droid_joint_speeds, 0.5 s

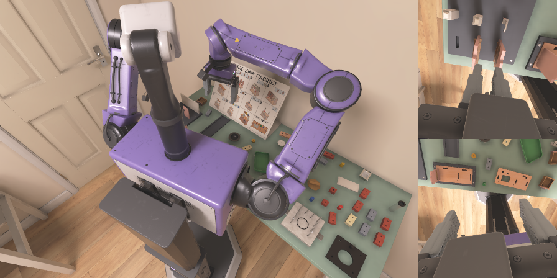R joints 129 17 90 98 89 117 -137, 357 24 381, 0 0 -100, 0 -100 0, 94. L joints 150 1 -24 119 30 -41 -44, 413 386 130, 0 0 -100, -28 -96 0, 18. Torso joints 799. Base. Camera -178 -234 865, 54 32 -78, 46 -89 -5

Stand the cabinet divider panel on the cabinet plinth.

[0.00, 0.00, 0.00, 0.00, 0.00, 0.00, 0.00, 0.00, -0.13, 0.11, -0.01, -0.09, -0.03, 0.09, -0.07, 0.81, 0.000, 0.000, 0.000, 0.000]
